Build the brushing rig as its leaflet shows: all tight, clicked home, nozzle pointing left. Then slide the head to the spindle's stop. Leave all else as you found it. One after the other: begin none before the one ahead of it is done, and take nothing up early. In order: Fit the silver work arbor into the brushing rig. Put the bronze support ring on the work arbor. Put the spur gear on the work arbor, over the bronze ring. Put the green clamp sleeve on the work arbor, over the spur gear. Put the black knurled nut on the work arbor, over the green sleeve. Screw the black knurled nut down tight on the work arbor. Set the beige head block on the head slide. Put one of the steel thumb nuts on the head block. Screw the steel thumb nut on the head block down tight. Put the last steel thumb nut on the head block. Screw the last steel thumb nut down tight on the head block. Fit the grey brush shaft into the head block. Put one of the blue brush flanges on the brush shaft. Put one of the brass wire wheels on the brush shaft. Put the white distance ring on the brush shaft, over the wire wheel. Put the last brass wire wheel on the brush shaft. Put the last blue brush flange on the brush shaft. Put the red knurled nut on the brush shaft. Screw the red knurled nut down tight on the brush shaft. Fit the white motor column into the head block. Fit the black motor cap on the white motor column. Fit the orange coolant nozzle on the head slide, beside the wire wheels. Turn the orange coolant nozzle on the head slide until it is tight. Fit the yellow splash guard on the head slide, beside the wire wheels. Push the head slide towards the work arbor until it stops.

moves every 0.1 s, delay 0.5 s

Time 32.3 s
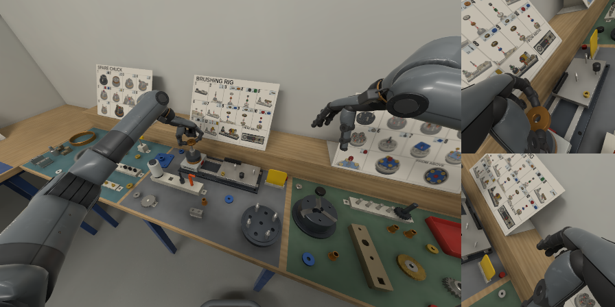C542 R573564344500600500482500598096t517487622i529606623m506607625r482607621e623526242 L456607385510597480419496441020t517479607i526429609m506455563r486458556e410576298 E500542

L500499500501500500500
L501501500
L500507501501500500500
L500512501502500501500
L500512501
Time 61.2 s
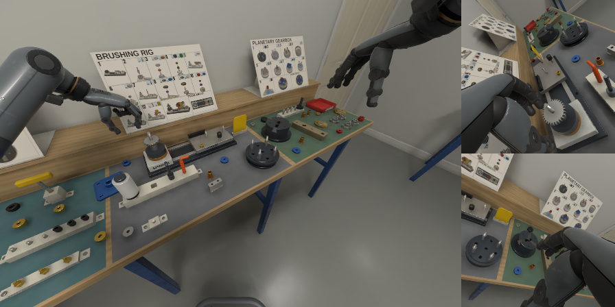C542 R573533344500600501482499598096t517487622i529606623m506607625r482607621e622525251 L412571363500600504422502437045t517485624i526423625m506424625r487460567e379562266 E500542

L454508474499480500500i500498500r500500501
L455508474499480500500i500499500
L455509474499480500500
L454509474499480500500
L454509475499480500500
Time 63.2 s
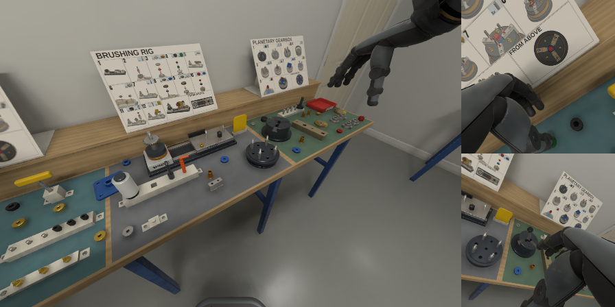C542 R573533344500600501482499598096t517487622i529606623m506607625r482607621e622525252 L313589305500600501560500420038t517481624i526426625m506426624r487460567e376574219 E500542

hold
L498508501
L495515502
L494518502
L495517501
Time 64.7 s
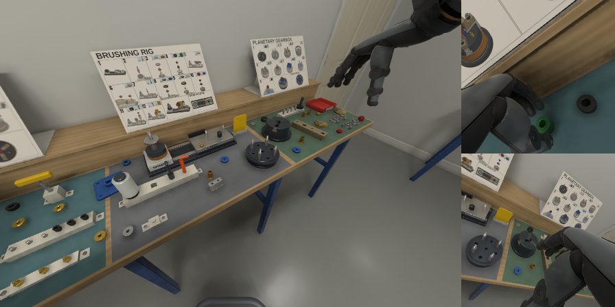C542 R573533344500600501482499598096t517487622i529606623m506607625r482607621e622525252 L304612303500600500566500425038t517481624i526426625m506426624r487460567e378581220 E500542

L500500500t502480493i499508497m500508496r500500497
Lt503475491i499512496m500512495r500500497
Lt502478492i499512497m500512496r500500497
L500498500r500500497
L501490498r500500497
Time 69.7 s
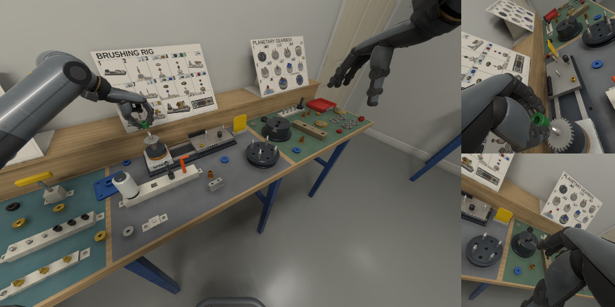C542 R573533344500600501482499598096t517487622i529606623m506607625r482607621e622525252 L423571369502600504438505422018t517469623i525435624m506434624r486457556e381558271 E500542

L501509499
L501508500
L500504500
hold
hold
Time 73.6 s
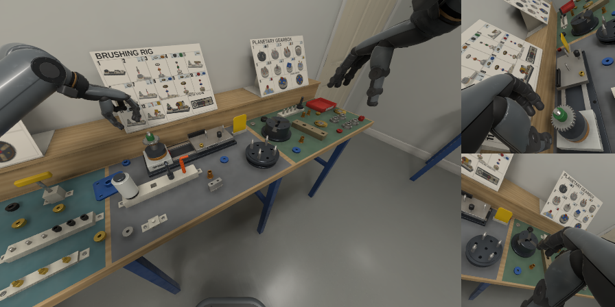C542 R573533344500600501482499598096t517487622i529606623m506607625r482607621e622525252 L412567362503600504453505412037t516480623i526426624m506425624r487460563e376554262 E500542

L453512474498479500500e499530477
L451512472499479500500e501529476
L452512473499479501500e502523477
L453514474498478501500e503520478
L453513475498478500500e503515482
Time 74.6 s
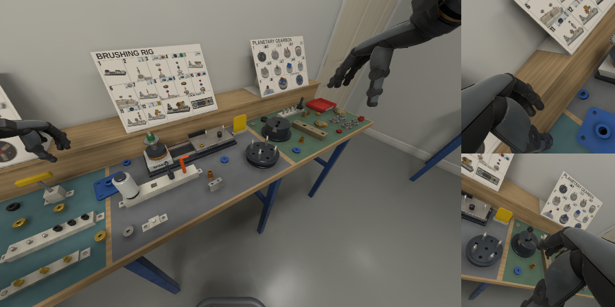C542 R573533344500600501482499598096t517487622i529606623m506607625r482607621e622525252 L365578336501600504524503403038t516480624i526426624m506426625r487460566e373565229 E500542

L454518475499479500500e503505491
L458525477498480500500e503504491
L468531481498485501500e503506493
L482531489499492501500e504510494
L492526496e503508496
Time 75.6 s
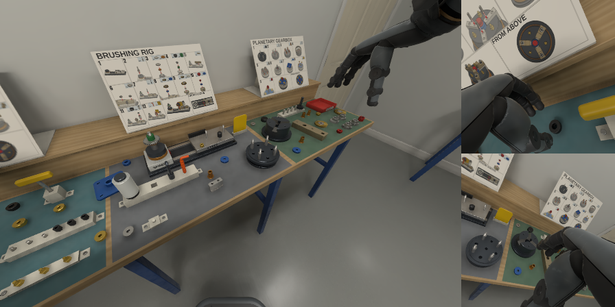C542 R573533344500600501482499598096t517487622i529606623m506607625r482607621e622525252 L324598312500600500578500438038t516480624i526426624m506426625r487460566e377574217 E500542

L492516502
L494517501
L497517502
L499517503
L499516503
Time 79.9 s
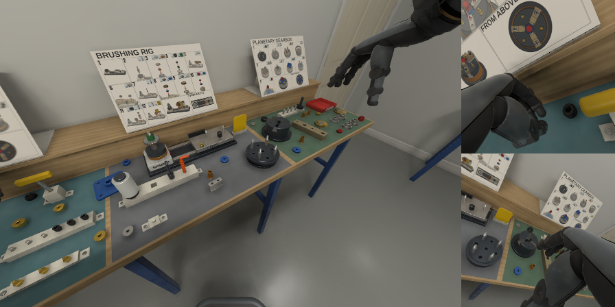C542 R573532344500600501482499598096t517487622i529606623m506607625r482607621e622525252 L322603313500600500578500438008t517464623i525439624m506440624r487460564e377575217 E500542

Li500499500
L500500500
hold
L501498500
L504489505
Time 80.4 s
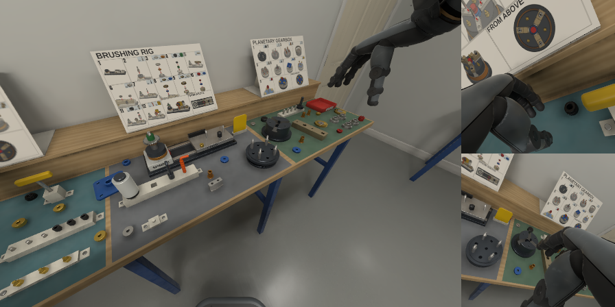C542 R573532344500600501482499598096t517487622i529606623m506607625r482607621e622525252 L322601311500600500578500438036t517479624i526427625m506427625r487460567e377576215 E500542

L507478511
L510467516
L512461518e492479516
L510465516
L507475512
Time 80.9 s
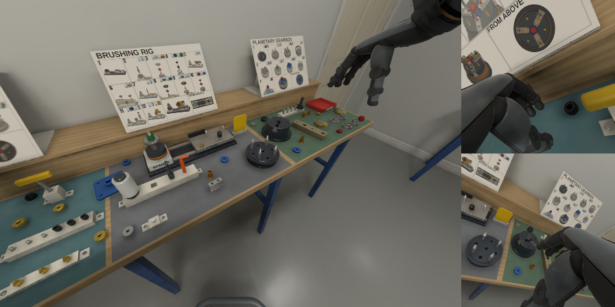C542 R573532344500600501482499598096t517487622i529606623m506607625r482607621e622525252 L323601311500600500578500438038t517481624i526426625m506426625r487460567e377575215 E500542

L504487506
hold
hold
hold
L495501506
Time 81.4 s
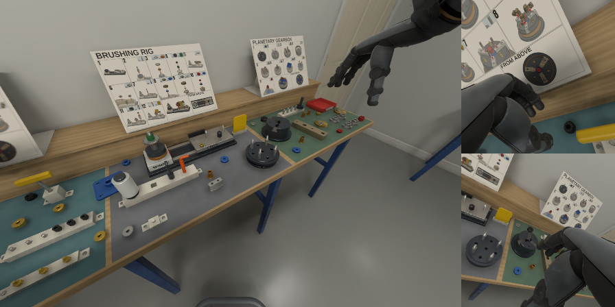C542 R573532344500600501482499598096t517487622i529606623m506607625r482607621e622525252 L327584319500600500578500438038t517481624i526426625m506426625r487460567e374567222 E500542

L491503511
L493509506
L498515498
L502518492
L502517492
L499518494
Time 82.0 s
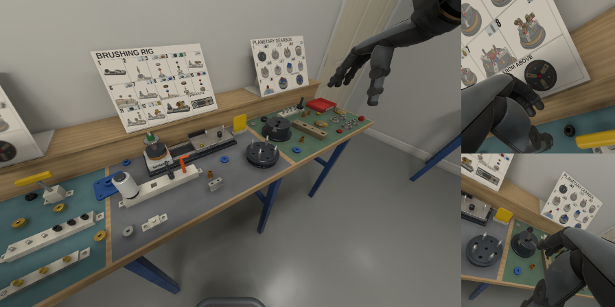C542 R573532344500600501482499598096t517487622i529606623m506607625r482607621e622525252 L327582321500600500578500438038t517481624i526426625m506426625r487460567e373565225 E500542

L498519496
L498519498e502505494
L499519499e502504495
L501519500e502505497
L502519502e502505497
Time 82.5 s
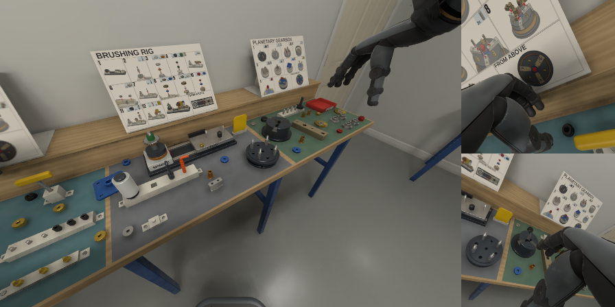C542 R573532344500600501482499598096t517487622i529606623m506607625r482607621e622525252 L326589321500600500578500438038t517481624i526426625m506426625r487460567e374568224 E500542

L503518504
L503518505
L501518506
L499517507
L498517507
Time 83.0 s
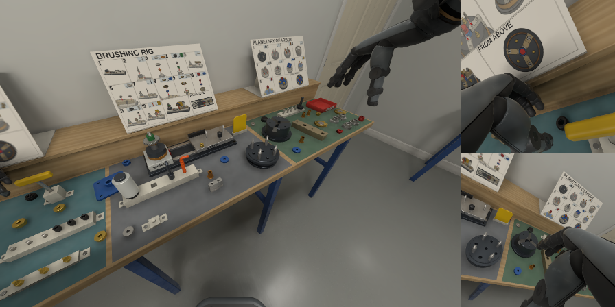C542 R573533344500600501482499598096t517487622i529606623m506607625r482607621e622525252 L326600319500600500578500438038t517481624i526426625m506426625r487460567e375572221 E500542

L497515507
L498514505
L499511503m500498500
L498512502
L497512503m500496500
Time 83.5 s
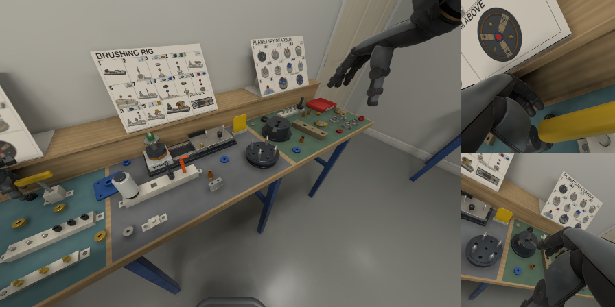C542 R573533344500600501482499598096t517487622i529606623m506607625r482607621e622525252 L326609322500600499578500438038t517481624i526426625m506426625r487460567e375574222 E500542

L498509503500500499500
Lm500494500
hold
R499501502 L499504503m500493500
L498503503m500492500
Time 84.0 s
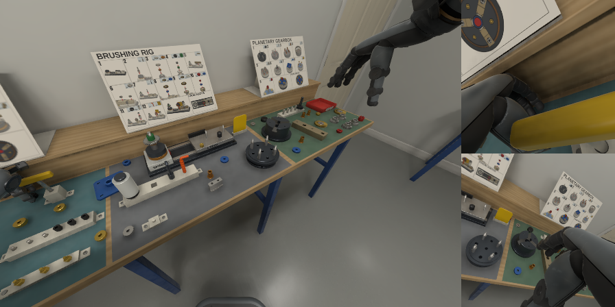C542 R573533344500600501482499598096t517487622i529606623m506607625r482607621e621525252 L325616324499600500578501438037t517481624i526426625m506429625r487460567e375576224 E500542

R498500502 L498501503t501500500
L498499504t501497500i500503500m500499501
L498499504499502499500t501491500i499509500m500505501
Lt500489500i499511500m500504501
L499500502t500496500i499506500m500505500
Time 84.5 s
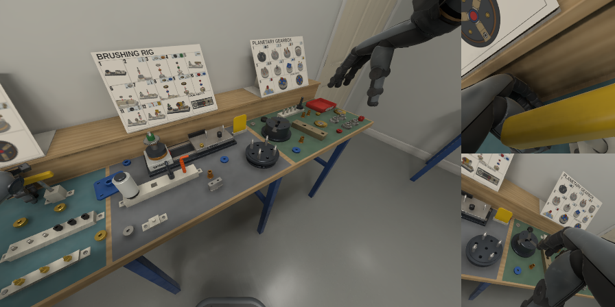C542 R573533344500600501482499598096t517487622i529606623m506607625r482607621e621525252 L325617325499600501579501439036t516480624i526426625m506429624r487460567e376577224 E500542

Li500501500m500501500
L500500501499500500500t501491497i500504498m500505498r500500498
R499500501 Lt502480494i499509497m500508496r500500497
Lt502474491i499512496m500511495
L501499500t502476492r500500497
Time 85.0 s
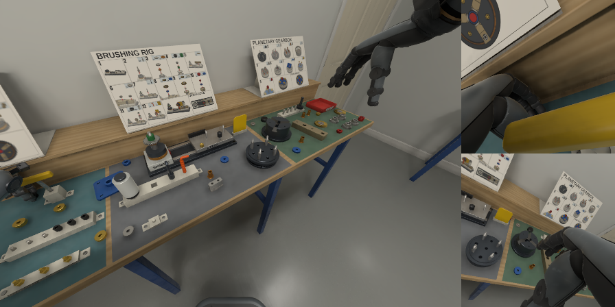C542 R573532344500600501482499598096t517487622i529606623m506607625r482607621e622525252 L325617325500600501578501438022t517473624i525435625m506434625r487460567e376576224 E500542

L502492499t502476492i499512496m500512495r500500497
L503486496t502481494i499510497r500500497
L504480494t502487496i499507498m500510496r500500497
L504479492t502488496r500500497e499492492
L502479491t502490497i500505498m500509496
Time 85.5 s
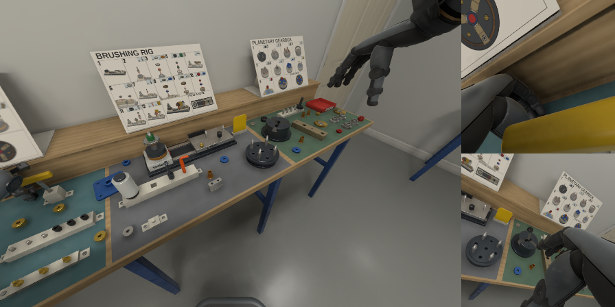C542 R573532345500600501482499598096t517487622i529606623m506607625r482607621e622525252 L325617325500600500579500438018t517471623i525436624m506436624r487460564e376576224 E500542

L499479492i500505499m500508497r500499498
L498479494t501490497m500507497r500499498
L497479496
L498479498r500499499
L500478499t501491498
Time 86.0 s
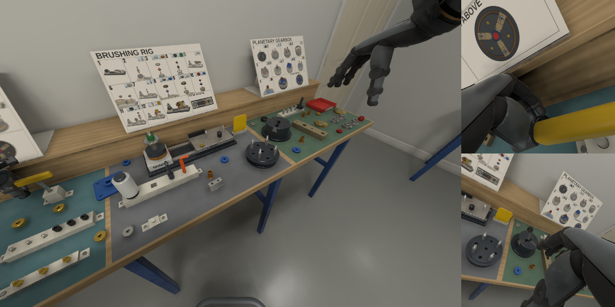C542 R573532345500600501482499598096t517487622i529606623m506607625r482607621e622525252 L327608322500600500579500438015t517469623i525438624m506436625r487460559e376574222 E500542

L502478501i500504499r500499499
L502478503
L501479505
L499481507t501491498
L498481508e497486508
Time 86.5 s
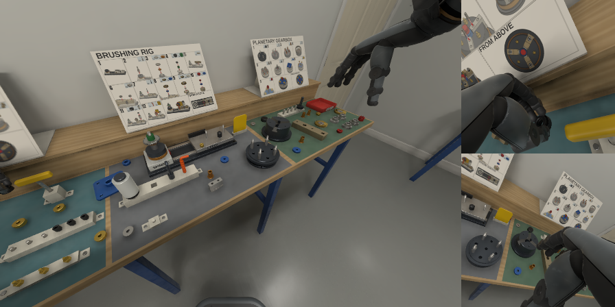C542 R573532345500600501482499598096t517487622i529606623m506607625r482607621e622525252 L326597319500600500578500438016t517469623i525438624m506437625r487458557e375571221 E500542

L498482508t501492498m500506498
L498489504i500503499
L500496501
L500499500
Lt500493498m500505497
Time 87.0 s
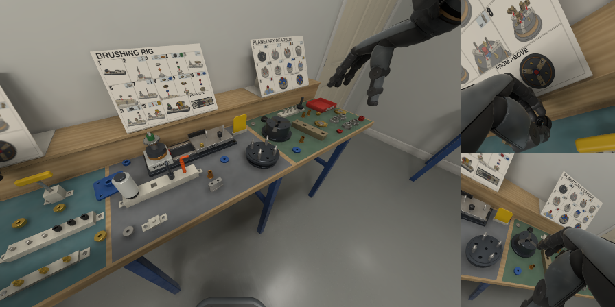C542 R573532344500600501482499598096t517487622i529606623m506607625r482607621e622525252 L326586322500600500579500438016t517470623i525438624m506437624r486458556e374567224 E500542

hold
hold
L510499504
L521497509t501491497m500506497
L532494515t501490497
L540492519t501489497i500505499m500508497
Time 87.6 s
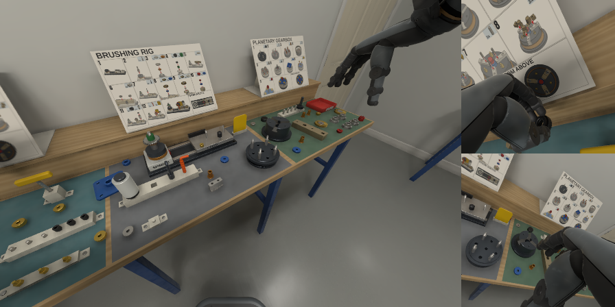C542 R573532344500600501482499598096t517487622i529606623m506607625r482607621e622525252 L325582324500600500579500438016t517470623i525438624m506437625r486458556e373563227 E500542

L545492520t501487497i500506499m500509497e498485510
L547492521t502484496i499507498m500510496
L547492521t502483495i499508498m500511496
L546491522t502484495
L546492521t501487496i500506498m500510496
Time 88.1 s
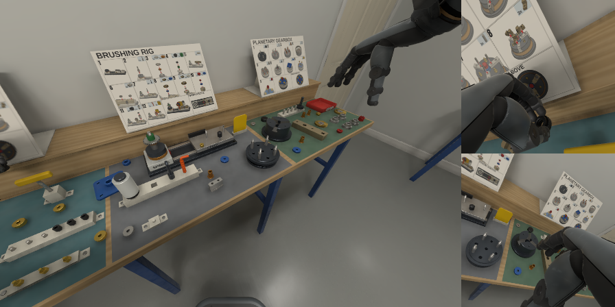C542 R573532345500600501482499598096t517487622i529606623m506607625r482607621e622525252 L331581326500600500579500438016t517470623i525438624m506437624r486458556e373562228 E500542

L546491521t501489497i500505498m500508496
L543492520t501491498i500504499m500507497
L538492517t501492498i500503499
L537492517t501492498e532425513
L542491519t501493498m500506497e538436521
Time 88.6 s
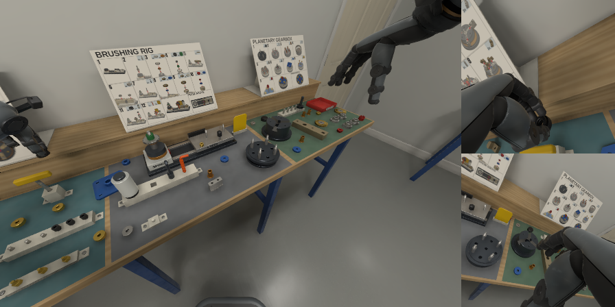C542 R573532344500600501482499598096t517487622i529606623m506607625r482607621e622525252 L358576339499600500579500438015t517469623i525438625m506437625r486458556e372551235 E500542

L548494522i500503499e538453526
L548493523e532471527
L548492523t501492498e523487527
L547492522t501490497i500504499m500507497e518496528
L546493521t501489497e517501528
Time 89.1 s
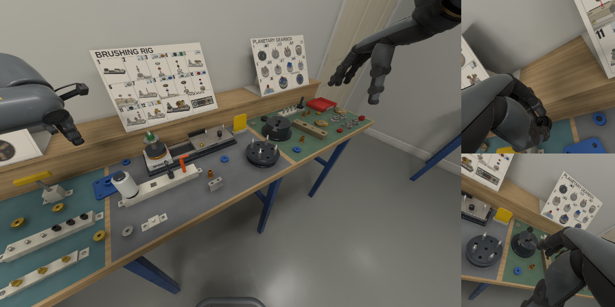C542 R573532344500600501482499598096t517487622i529606623m506607625r482607621e622525252 L380572349499600500579501438016t517470623i525438624m506437625r486458556e382520243 E500542

L546496521e516504529
L539502517e513507525
L526510512e507508518
L513511506e502507511
L504506502
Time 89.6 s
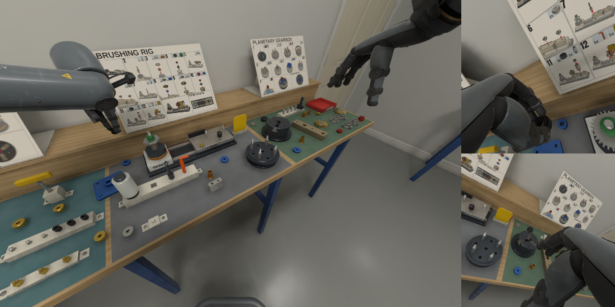C542 R573533344500600501482499598096t517487622i529606623m506607625r482607621e622525252 L405568361499600500579500438016t517470623i525438624m506437625r486458556e398506258 E500542

Lt500493498i500502499m500506497
hold
hold
L501504503496501501500t500492498e500509509
L501509506493501503500t501490498i500503500m500507497e498521518
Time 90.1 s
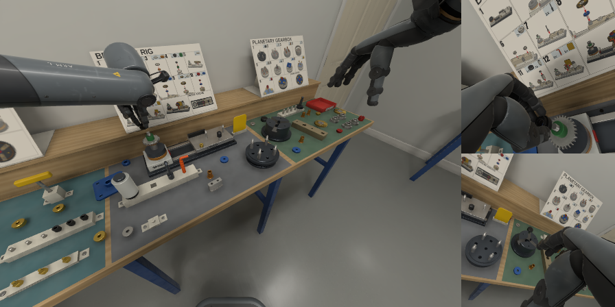C542 R573533344500600501482499598096t517487622i529606623m506607625r482607621e622525252 L422571369500600500579500438016t517470623i525438624m506437625r486458556e403509270 E500542

L500511505495500502500e498520515
L499510502i500504499e498509506
R500500499 L500507500500500500500t501491498e499504502
L501506499t500493498i500503499m500506497
L500505499i500502499
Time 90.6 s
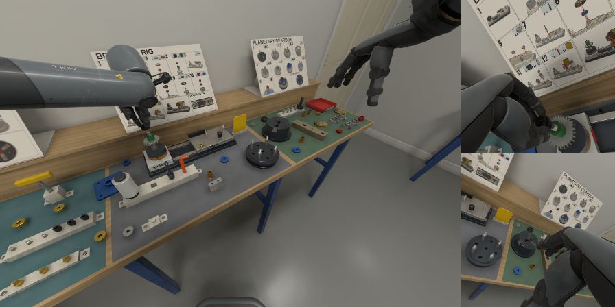C542 R573533345500600501482499598096t517487622i529606623m506607625r482607621e622525252 L423572370499600498578500438016t517470623i525438624m506437624r486458556e403511272 E500542

L500502500t500494498
Li500501500
Lt501492498i500502500
Lt501493499m500505498
Lt500498500i500501500m500502500
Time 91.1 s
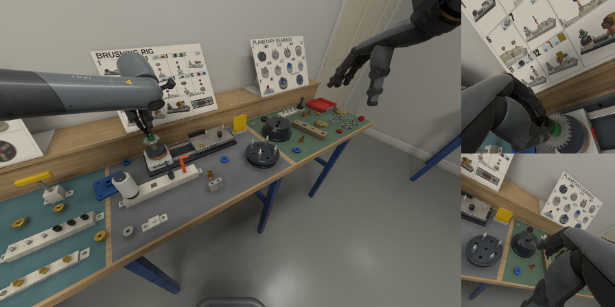C542 R573533344500600501482499598096t517487622i529606623m506607625r482607621e622525252 L423576371497600494578498438016t517470623i525438624m506437625r486458556e403516276 E500542

Lt500501500i500500499m500499500
Lt500502500i500499500
Lt500502500i500498500m500498500
L500502499502500499500t500506500i501493500m500493500r500501503
L500504499504500498500t500508500i501490500m500490500r500502506
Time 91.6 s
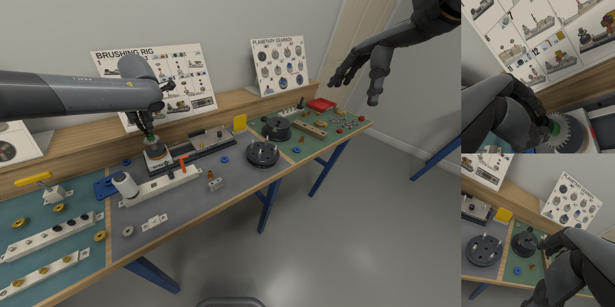C542 R573533344500600501482499598096t517487622i529606623m506607625r482607621e622525252 L423577371497600494578498438016t517470623i525438625m506437624r486458556e403516276 E500542

L500505498504500498500r500502508e497496494
L501505498504500498500r500501506e499494495
Lr500500504
Li500499500r500500503
hold
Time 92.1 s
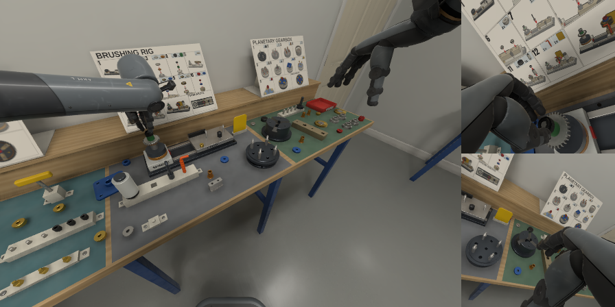C542 R573533344500600501482499598096t517487622i529606623m506607625r482607621e622525252 L423577371498600495578498438022t517474623i525435624m506434625r487458557e402516276 E500542

hold
hold
hold
L500500500500499500500t500499500m500501500
Lt500497500i500502500m500503500
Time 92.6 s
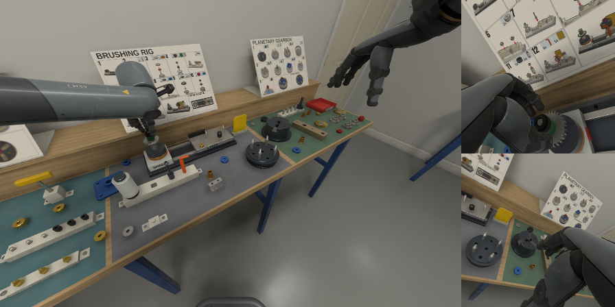C542 R573533344500600501482499598096t517487622i529606623m506607625r482607621e622525252 L423579370500600500578500438037t517480623i526427624m506426625r487460566e401515274 E500542

L500500500500503500500t500492500i499508500m500508500
L500500500500507500500t500499500i500500501m500501500
L499499500500506500500t500494499i500502500m500503499r500500499
L499499500500506500500t500497500i500503500m500504500r500499500
L500500500500523500500i499506499r500500501e488499485
L500501500500543500500t500498501i499505500m500504501r500500501e481498475
L499500499500551500500t500499500i500501500m500501500
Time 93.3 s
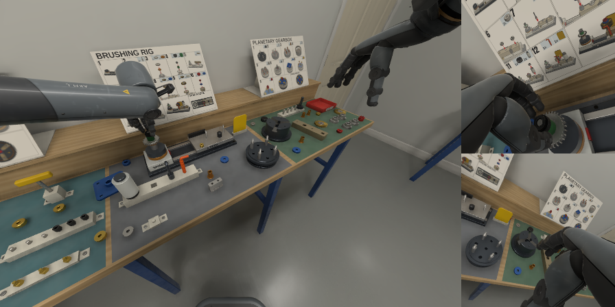C542 R573533344500600501482499598096t517487622i529606623m506607625r482607621e622525252 L423579370500600500578500437031t517477623i526429624m506430625r487460567e401515274 E500542

L499500498500550499500t500495499i500502500m500502499r500500499e483504480
L500500500500547499500r500500497
L501500501501543499500t500494499i500504499m500504499
L500500501500541499500r500500497
L500500500500540500500r500500497
